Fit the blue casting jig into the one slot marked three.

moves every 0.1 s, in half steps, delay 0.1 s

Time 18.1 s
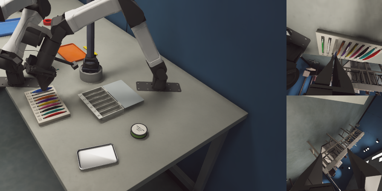C538 R388635407510561422578446467075 L418651443456585471551497414005

hold
hold
L497496503
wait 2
L499502502
L497508503499500502500
L498516501
L498518501497498503500
L497514503
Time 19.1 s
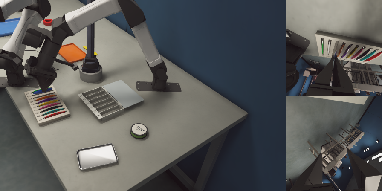C538 R388635407510561421577446467075 L418653443456585471551497414005

L498508501
L498502499
hold
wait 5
L498504501501500502500
L499506502
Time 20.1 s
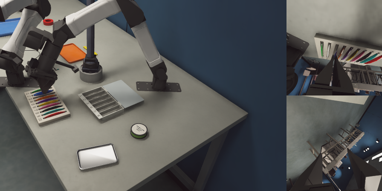C538 R388635407510561421577446467075 L417655444456584470552497414005

L499508504499500502500
L498508499
L498506499
L498504501
L499504502500500500500
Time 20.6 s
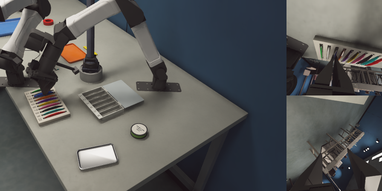C538 R388635407510561421578446467075 L417656444455584470552497415005

L502504499
hold
L501504504
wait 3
L502500501
L502496501
L503494503
L503492503
L503494503502500499500
L501498504502500499500
L501502504
L503504503
hold
hold
L502506501501500498500
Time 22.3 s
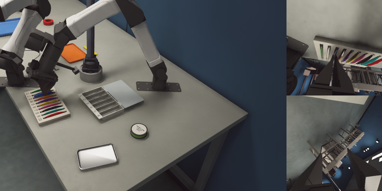C538 R388635407510561421577446467075 L417656444455584470552497414005

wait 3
L503504503
hold
hold
L502504501501500498510
L503504503501500498507
hold
L503502503
L502500501
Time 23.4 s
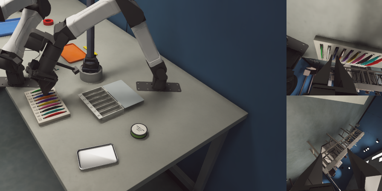C538 R388635407510561421577446467075 L417656444455584470552497414012

L502496501
L501484504
L503476503501500502528
L508462506497500505500
L515450510494500510500
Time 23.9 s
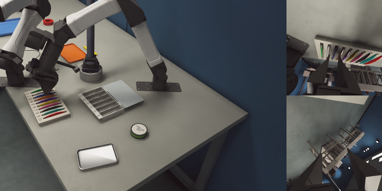C538 R388635407510561421577446467075 L418654444456585470552497414037

L525446516492500515500
L533448520488500518500
L530460517490500515500
L520474513493498512500
L512486505
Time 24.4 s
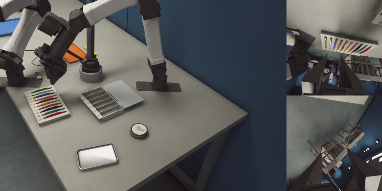C538 R388635407510561421578446467075 L424642448446576464552497415040

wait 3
L501496502
hold
hold
L496500495500500500475
L492508488503500495500
L481520478506500490500
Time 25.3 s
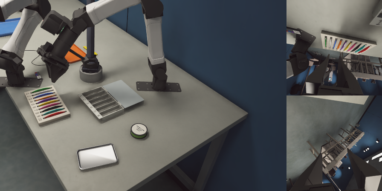C538 R388635407510561421577446467075 L425642448446576463552497415018

L476534465508500485500
L477540461510500483500
L482540464510500485500
L489534474507500488500
L494528485504500493500
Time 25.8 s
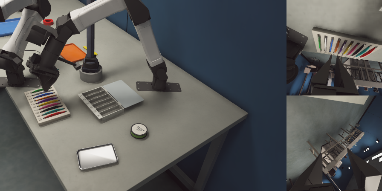C538 R388635407510561421577446467075 L420650440454583469552497415015

L496520495
L499514498
hold
hold
L500508500
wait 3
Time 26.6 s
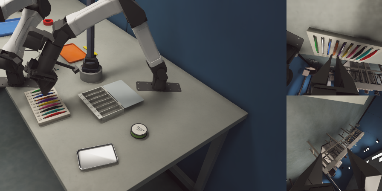C538 R388635407510561421577446467075 L419653439456585470552497415015

hold
L500510500
L500514500501500498500
L499516498503500497500
L499518498
L498516501
L499514498
